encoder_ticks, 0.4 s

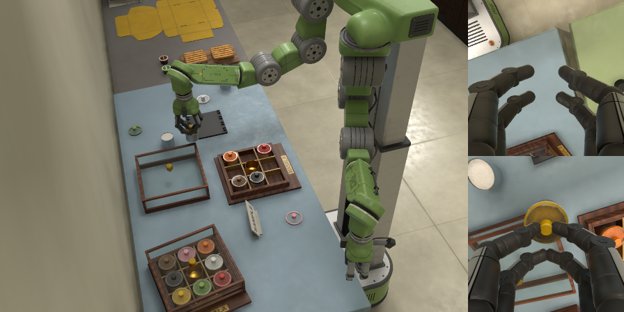R joints -3 2 57 50 127 138 -33, 553 -173 150, 0 0 -100, -96 29 0, 9, tips 18 -12 145, 18 13 146, -18 5 143, -18 -4 143. L joints 69 -27 83 51 128 138 -52, 220 558 158, 0 0 -100, 35 94 0, 28, tips 19 22 147, 18 -22 147, -18 -21 147, -18 21 147. Torso joints 838. Base. Camera 663 1276 1408, -13 -70 -70, -97 24 -7
2015,2072,2694,2611,3497,3623,1674,9,18,-12,145,18,13,146,-18,5,143,-18,-4,143,2837,1745,2993,2631,3505,3615,1460,28,19,22,147,18,-22,147,-18,-21,147,-18,21,147,838,0,0,2048

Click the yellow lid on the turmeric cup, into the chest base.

1894,1875,2798,2741,3440,3699,1712,0,18,16,128,18,-29,117,-18,-28,119,-18,28,119,2835,1746,2992,2631,3505,3614,1462,27,19,22,147,18,-22,147,-18,-22,147,-18,22,147,838,0,0,2048
